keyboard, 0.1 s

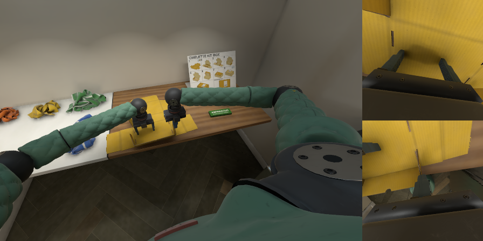R -33 616 536, 0 100 0, 94 0 33, 0. L -227 702 569, 0 100 0, 94 0 33, 90. Camera 717, 0 73 68, 100 0 0

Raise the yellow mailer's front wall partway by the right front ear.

R> a3 f4 w10
